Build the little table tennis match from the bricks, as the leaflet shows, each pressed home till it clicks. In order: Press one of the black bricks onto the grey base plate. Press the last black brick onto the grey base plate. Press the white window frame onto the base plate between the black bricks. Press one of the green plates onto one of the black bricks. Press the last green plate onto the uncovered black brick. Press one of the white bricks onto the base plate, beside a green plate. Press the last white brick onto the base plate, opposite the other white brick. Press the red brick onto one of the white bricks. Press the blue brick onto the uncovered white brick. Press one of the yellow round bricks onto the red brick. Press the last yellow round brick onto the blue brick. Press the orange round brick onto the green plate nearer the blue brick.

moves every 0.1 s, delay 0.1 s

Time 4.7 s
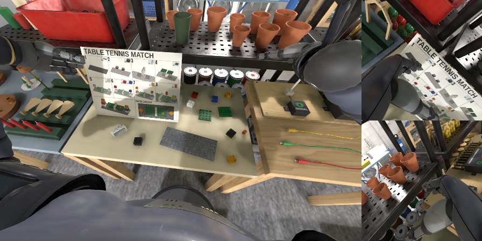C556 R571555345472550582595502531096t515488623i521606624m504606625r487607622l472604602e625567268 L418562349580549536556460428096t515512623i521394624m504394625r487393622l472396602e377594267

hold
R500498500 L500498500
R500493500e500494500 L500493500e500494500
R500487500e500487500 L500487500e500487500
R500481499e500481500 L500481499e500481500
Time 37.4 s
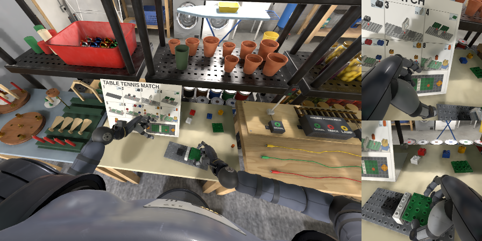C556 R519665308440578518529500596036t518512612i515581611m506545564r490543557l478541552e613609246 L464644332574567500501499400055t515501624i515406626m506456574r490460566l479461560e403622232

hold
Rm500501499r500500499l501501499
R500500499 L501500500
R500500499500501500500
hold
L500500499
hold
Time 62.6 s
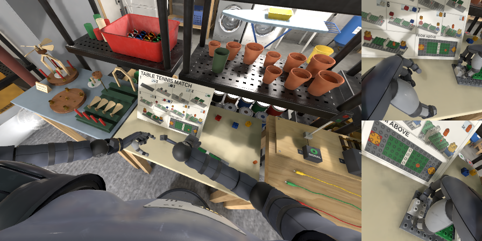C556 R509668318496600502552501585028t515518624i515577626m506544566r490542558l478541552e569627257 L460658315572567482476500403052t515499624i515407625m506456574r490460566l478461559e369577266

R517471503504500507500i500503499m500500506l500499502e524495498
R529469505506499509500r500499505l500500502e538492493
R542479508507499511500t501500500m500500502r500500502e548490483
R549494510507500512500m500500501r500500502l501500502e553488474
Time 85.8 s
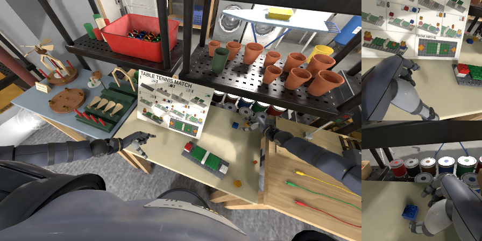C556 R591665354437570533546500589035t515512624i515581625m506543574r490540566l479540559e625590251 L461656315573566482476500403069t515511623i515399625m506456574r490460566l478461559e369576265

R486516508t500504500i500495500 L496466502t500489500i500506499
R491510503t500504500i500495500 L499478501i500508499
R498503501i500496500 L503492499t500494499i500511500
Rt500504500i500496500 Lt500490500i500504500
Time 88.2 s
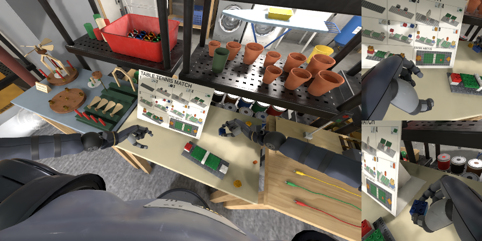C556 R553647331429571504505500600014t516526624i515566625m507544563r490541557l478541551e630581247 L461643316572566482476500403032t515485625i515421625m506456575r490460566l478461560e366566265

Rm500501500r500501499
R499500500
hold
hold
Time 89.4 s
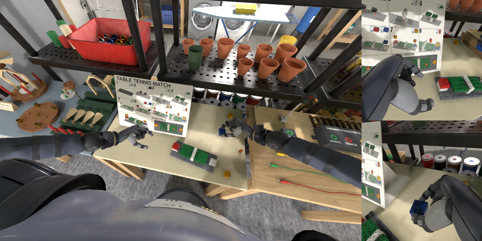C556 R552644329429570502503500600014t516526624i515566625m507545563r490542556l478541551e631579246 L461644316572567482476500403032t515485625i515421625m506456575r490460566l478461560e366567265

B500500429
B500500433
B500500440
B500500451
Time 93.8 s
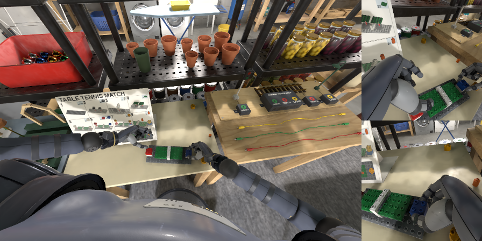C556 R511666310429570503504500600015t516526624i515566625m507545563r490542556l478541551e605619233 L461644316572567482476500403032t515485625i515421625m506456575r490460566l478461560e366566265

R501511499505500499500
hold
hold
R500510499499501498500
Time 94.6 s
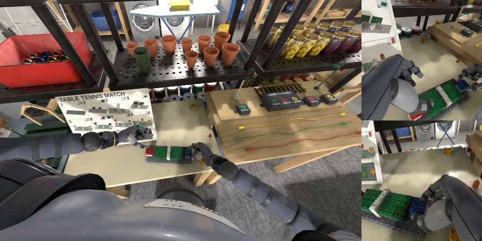C556 R511666310428570507503494600014t518526624i515566625m507545563r490542556l478541551e604620231 L461644316572567482476500403032t515485625i515421625m506456575r490460566l478461560e366566265

R500499500494501499500t501499500i500501500 L535503520500494500500t500503500
R500499499t501498500i500502500 L541503523500491501500
R500498499t501498500i500503500 L545501524500489501500
R501495499t501497500i500503500 L546500525500489501500
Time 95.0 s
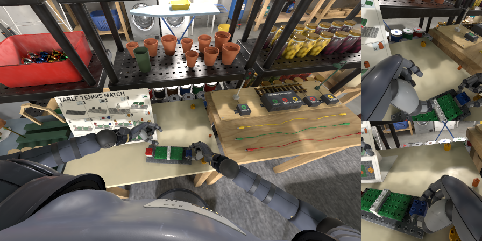C556 R511666309429571502504501600018t517524624i515568625m507545563r490542556l478541551e606619233 L474645323574567488484500401036t515488625i515418625m506456575r490460566l478461560e374592258

R504489500500503500500t499489500i500512500m500499505r500500503l500499501 L545501527500489501500
R507483500500507500500t498489500i500512500m500498507r500499504l501498505 L543502529500489501500e560551506
R508477497500513500500m500498507r500498507l500499504 L537505534500489501500e557538513
R509474495500517499500m500500506r500500504l500499503e489509474 L530507539500489501500
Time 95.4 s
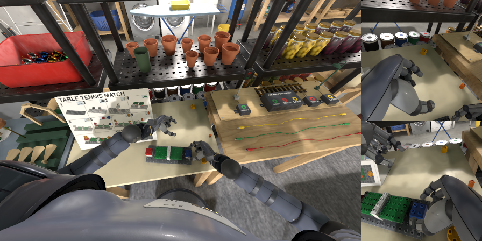C556 R512661309430571506509501600032t516515624i515579625m507544567r490542558l478540553e606619230 L493645336574567499500499400037t515489625i515418625m506456575r490460566l478461560e398620257

R510474495500518499500r500500503l500500502 L523510543500489501500
R513476494500519499500m499500503r500500502 L518512546500489501500
R516483490500519499500l501500502 L513514548501490501500
R518492486500519499500m500500501r500500502 L510515549501490501500
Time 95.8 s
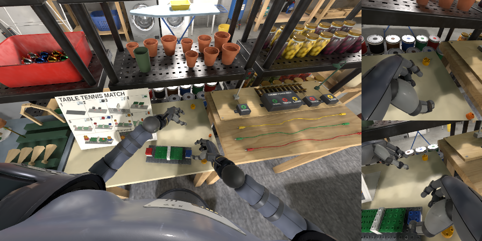C556 R517650308434572523535501594036t515511624i515582625m506544573r490541563l478540557e600623219 L504649355572568511516499401037t515489625i515418625m506456575r490460566l478461560e420629265

R518505484500519499500r500500502l500500502 L509515548500489500500
R517515484500519499500r500499501e480502464 L509516547500489500500e533496527
R516519484499518499500r500499501l500500501 L509518544500489501500e523490533
R516518485499518499500 L508519540501490501500e521489531
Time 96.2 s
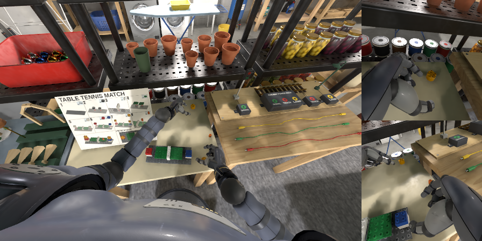C556 R526651302444573541559501580036t515511624i515582625m506544574r490541566l478540559e593624204 L508656376570569521530499405037t515489625i515418625m506456575r490460566l478461560e435630276

R517516484500518499500 L507518530501494501500
R516515482500518499500 L505515518500497501500
R510517488500513499500 L502509508500498500500
R503519496500508500500
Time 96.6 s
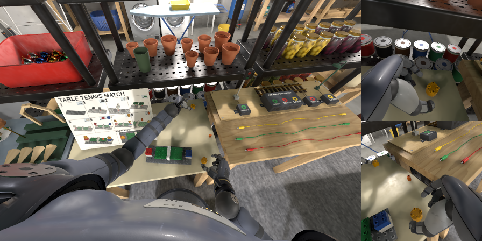C556 R533658295458573553578500562036t515511624i515582625m506544574r490540566l478539559e583623190 L512663389566570528539500408037t515489625i515418625m506456575r490460566l478461560e444626286

R501513500
R500505500
hold
hold
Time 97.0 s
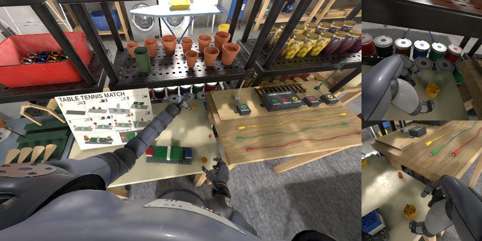C556 R535664294462573556583500556036t515511624i515582625m506544574r490540566l478539559e580624188 L512664390566569528540500408037t515489625i515418625m506456575r490460566l478461560e445626286

L501503503t500495500i500504500
L504507507i500505500
R500500501 L509510508t500495500i500505500
L512513506t500496500i500505500
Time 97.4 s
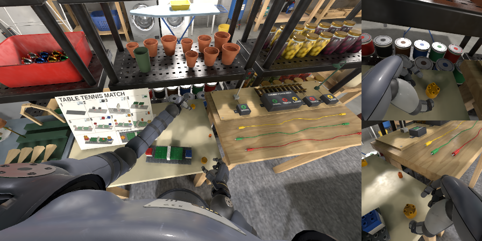C556 R535664295462573556583500556036t515511624i515582625m506544574r490540566l478539559e580624188 L512665391566569528540500408032t515485625i515421625m506456575r490460566l478461560e446625288

L513514505t500496500i500505500
L513512505t500496500i500505500
L508508503t500496500i500505500
Lt500495500i500505500
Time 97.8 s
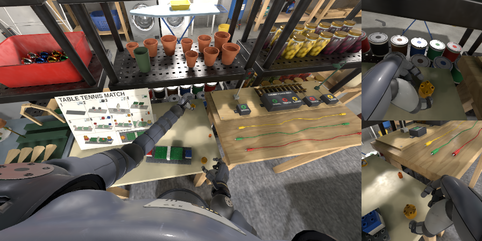C556 R535664295462573556583500556036t515511624i515582625m506544574r490540566l478539559e579624188 L518671394566569528540500408024t515481625i515427626m506456575r490460566l478461560e453623290

Lt500495500i500505500
Lt500495500i500505500
Lt500495500i500506500
Lt501488497i502512497m500500498r500500499l500500499
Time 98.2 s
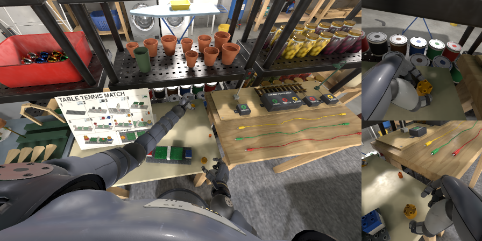C556 R535664295462573556583500556036t515511624i515582625m506544574r490540566l478539559e580624188 L518672394566569528540500408017t515476625i515432626m506456575r490460566l478461560e455623291

Lt502476492i503524491m500500497r500500497l501500497
L499498499t503466486i505532485m500500497
L498489495500501500500m500500497r500500497l501499497
L496481487500503501500t504465487i506532486m500500497r500500497
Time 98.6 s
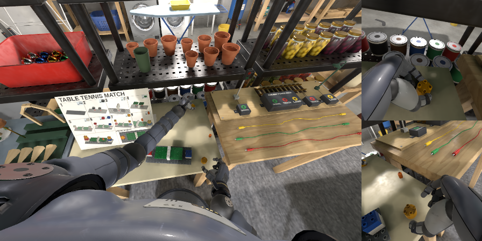C556 R535664295462573556583500556036t515511624i515582625m506544574r490540566l478539559e580624188 L518671394566569528540500408014t515474624i515434625m506456572r490460564l479461557e454623290

L492478473500507500500t504466487m500500497r500500497l500500498
L489481460500510500500m500500497r500500497l500500498e455510480
L487486453500511500500e452507478
L487491451500511500500t505466486m500500497r500499497l500499498e453504477
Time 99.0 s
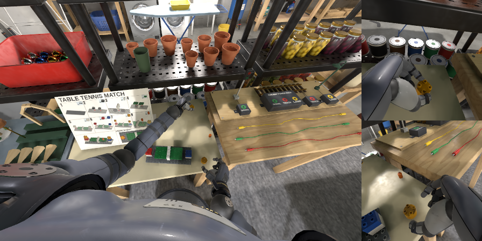C556 R535664295461573556583500556036t515511624i515582625m506544574r490540566l478539559e579624188 L515663383568570523532500405014t514474624i515434625m506456568r490460560l479460554e442627284

L487494450500512499500e455501477
L487495450500512499500m500500497l500499498e455497478
L485495451500511500500r499499498e455492480
L483495452500511500500e455488481
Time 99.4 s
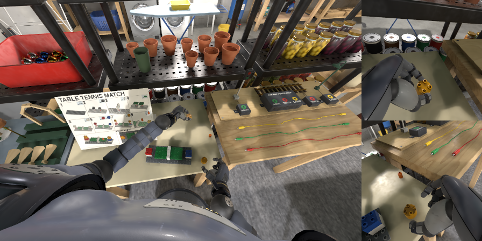C556 R535664295461573556583500556036t515511624i515582625m506544574r490540566l478539559e580624188 L510660361571570512516500401014t515474624i515434625m507456565r490459558l478459552e423628274

L480495453500512499500m500499499r500499499l500499499
L478495454499512499500
L476494455499511500500
L474494457500511500500
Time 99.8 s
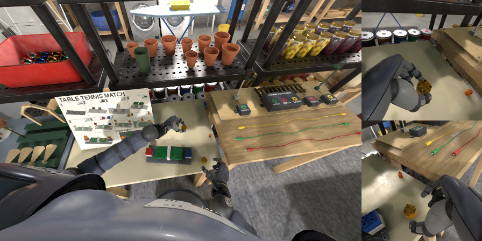C556 R535664295461573556583500556036t515511624i515582625m506544574r490540566l478539559e580624188 L502658341572569500500500400014t515473624i515434625m507455563r490458556l478458551e404622266

L470494459500511500500
L466493462500511500500
L462492468500512499500
L460493474500512499500
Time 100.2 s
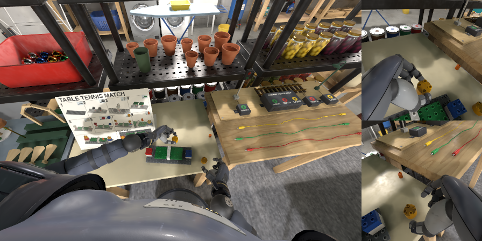C556 R535664295461573556583500556036t515511624i515582625m506544574r490540566l478539559e580624188 L489655322571570489484500401014t515473624i515434625m507455563r490458556l478458551e385607260

L461494483499510500500
L464494490499508500500
L467496494500508500500
L471500496500507500500
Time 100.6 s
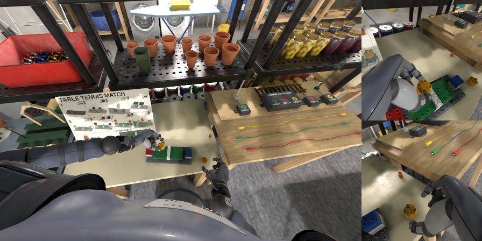C556 R535664295462573556583500556036t515511624i515582625m506544574r490540566l478539559e580624188 L473652313569569478470500405014t515473624i515434625m507455563r490458556l478458551e371582266

L474504498500505500500
L477506497500505500500
L481510496499505500500
L488515497
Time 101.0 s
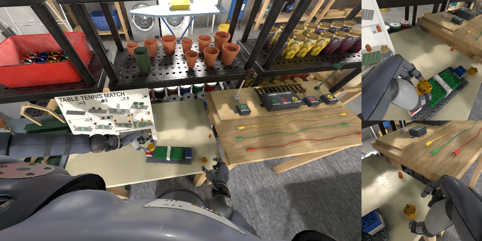C556 R535664295462573556583500556036t515511624i515582625m506544574r490540566l478539559e580624188 L461653312567570473462501408014t515473624i515434625m507455563r490458556l478458551e369568273

L494516498500502500500
L498510499
hold
hold
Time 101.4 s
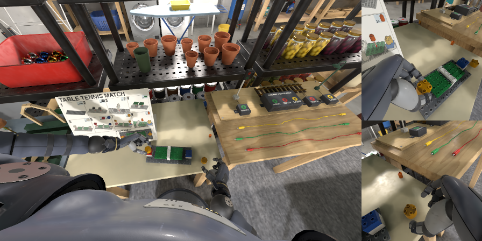C556 R535664295462573556583500556036t515511624i515582625m506544574r490540566l478539559e580624188 L457658311566569470458501409014t515473624i515434625m507455563r490458556l478458551e370569274

hold
L500500501499500500500
L499502502498501499500
hold
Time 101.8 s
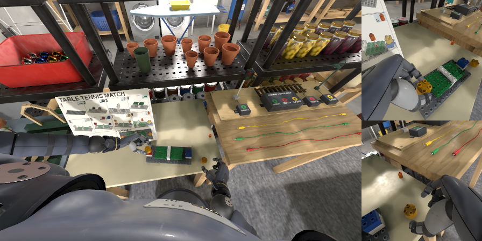C556 R535664295462573556583500556036t515511624i515582625m506544574r490540566l478539559e580624188 L457658311566569470458500409014t515473624i515434625m507455563r490458556l478458551e370569275

L500502501
L500503500t503467487r499499500
L500505500
L500507500
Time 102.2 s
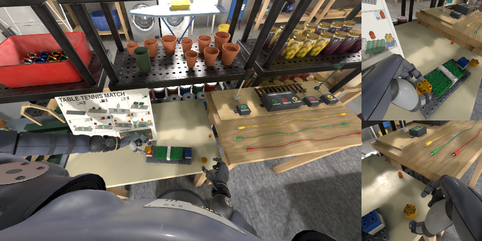C556 R535664295462573556583500556036t515511624i515582625m506544574r490540566l478539559e580624188 L457660312566568469458499409014t515474624i515434625m507455563r490458556l478458551e370570276

L500509500
L500511500
L500512499
L500511499503500500500e500510494
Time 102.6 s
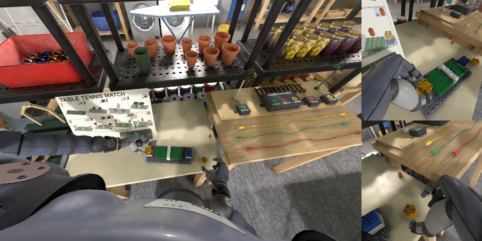C556 R535664295462573556583500556036t515511624i515582625m506544574r490540566l478539559e580624189 L457662312567568469458500409014t517474624i515435625m507455563r490457556l478458551e371571277

L500510498505500499500
L500510498504499499500
hold
hold
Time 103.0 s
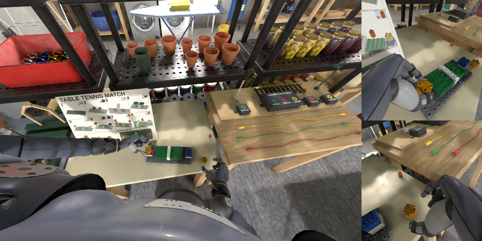C556 R535664295462573556583500556036t515511624i515582625m506544574r490540566l478539559e580624189 L457662312569568473458507410014t518474624i515434625m507455563r490457556l478458551e371574275

hold
R496509508t499505500i500495500 L501503499496500503500t500482495i503517495
R492518515500499499500 L501499500494500504500t500499500i500501500
R491520517t500505500i500495500e490511516 L501498500495499503500t501502500i500499500
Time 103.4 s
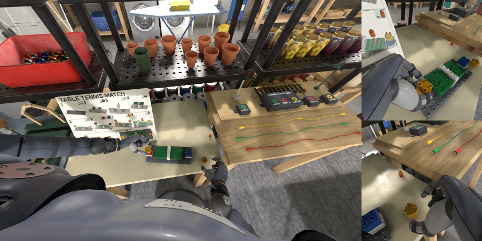C556 R533666297461573556582500557033t515514624i515579625m506544574r490540566l478539559e579625190 L457661312567568471457503410015t517474624i516434625m507455563r490457556l478458551e371573275

R492516514500500500500t500504500i500495500e492508515 L500498500t501502500i500498500
R495509507t500503500i500495500 L500497499t501502500i500497500
Rt500503500i500495500 L500495500t500507500i500492500m500501503r500501502l500501501
R500500500t500504500i500495500 L498487503500498500500t498507500i499491500m500501507r500501504l501503503
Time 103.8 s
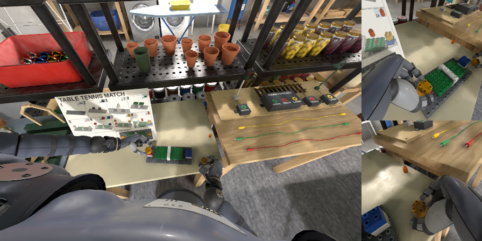C556 R531672301462573556582500557025t515518624i515573625m506544574r490540566l478539559e575628195 L457660312566568469458500409020t518478625i515430625m507455563r490457556l478458551e370571275

Ri500495500 L498480507500496500500i500494500m500502507l500501503
Rt500504500i500495500 L507475515500492500500m500500506r500501506l500500504
Rt500504500i500495500 L516474522500489500500t499500500m500500504l501501505
Rt500504500i500495500 L518482519500490500500m500500503r500501505l501500503
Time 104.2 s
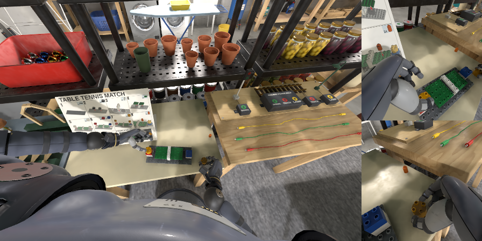C556 R531672301462574556582500557018t515522624i515568625m506544574r490540566l478539559e575628195 L459652317569568475466500406029t516484624i515423625m507457572r490459562l478460555e369567273

Ri501495499 L517491513500493500500r500500502l500500502
Rt502516496i503483495m500500498r500500498l500500499 L516496509500495499500t499500500r500500502l500500502
Rt503529491i505473489m500500497r500500497l501500497 L514497510500495499500
Rt503533488i505470487m500500497 L513497511501494500500e505531484
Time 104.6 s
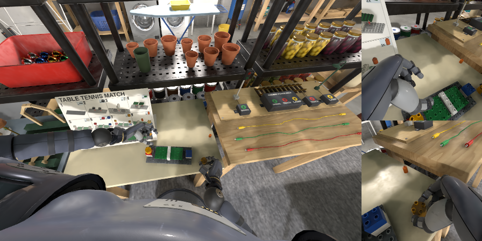C556 R531672301462573556582500557015t515524624i516565625m507544573r490540565l478539559e575628195 L466648322571568482476499403029t515484624i515423625m507457574r490459566l478460559e369573270

Rt504533488i503468486m500500497r500500497l501501497 L517496510501494500500e508537481
Ri501468485m500500497r500500497 L530494510500491500500e520556475
R500499500m500500497r500500497l500500498 L542491512500487500500e537574472
R500491500500497500500m500500497r500500497l500500498 L545490517500484500500e551578477
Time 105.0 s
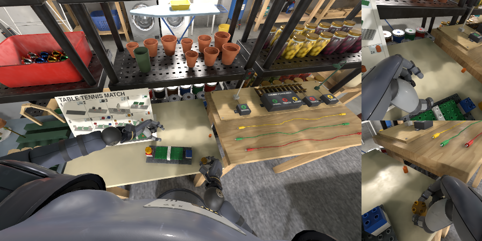C556 R531672301462574556582500557014t514525624i517565625m507544569r491540561l479540555e575628195 L477646327573568490487499401029t515484624i515423625m507457574r490459566l478460559e374590262

R499482501500492500500 L543490524501483500500e559568489
R497479503500487500500t506532488m500500497r500501497l500501498 L537490533501484500500e560553503
R494480506500484500500 L530492540500485499500
R489485508500482500500m500500497r499501498l500501498 L524496542500486499500
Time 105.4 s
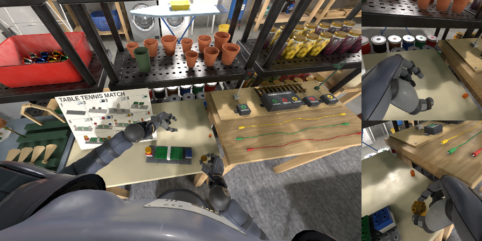C556 R529665302454574550574500568014t515525624i517565625m507544566r491541558l479541553e581627197 L493641340573567508511500401029t515484624i515423625m507457574r490459566l478460559e397619258

R485488509500481500500 L519500539500487500500
R485490510500481500500 L515506528500491500500
R486489512500482501500m500501499r500502499 L512510517500495500500
R485488511500482501500e525493535 L507508507
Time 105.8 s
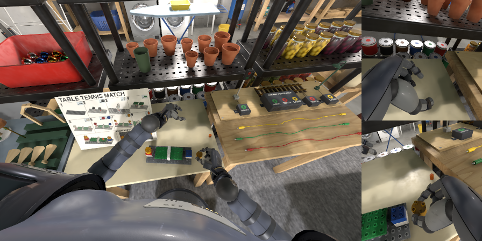C556 R523660305443574536553500585014t516525624i517565625m507544563r490541557l478541551e591626206 L501642354572567519526499404029t515484624i515423625m507457574r490459566l478460559e417629264

R485487509500482500500 L502502502
R485487508500481500500
R484488507500481500500
R484494506500482500500
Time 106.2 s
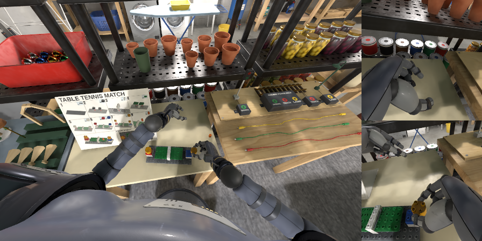C556 R516654309435574519528500596015t516525624i517565625m507545563r490543556l478541551e601622221 L502644356571567520527499404029t515484624i515423625m507457574r490459566l478460559e420630264

R485502505499483500500
R490511504499487500500
R496515503500492500500
R499511500
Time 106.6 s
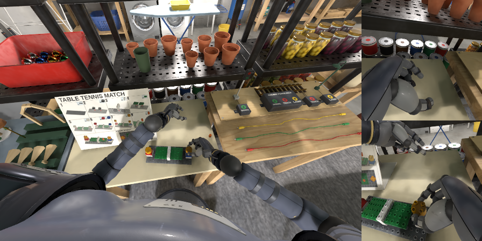C556 R510656310433574504506500600015t516525624i517565625m507545563r490543556l478541551e606618234 L502644355571567520527499404029t515484624i515423625m507457574r490459566l478460559e420630264

R500504500t506533488
hold
hold
R501501498
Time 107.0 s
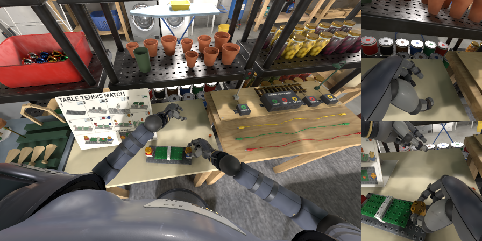C556 R510658310433574503505500600015t517525624i517565625m507545563r490543556l478541551e606618235 L502644356571567520527499404029t515484624i515423625m507457574r490459566l478460559e420630264

R502503497499501499500
R502503498
R500502499499501500500
R500503500
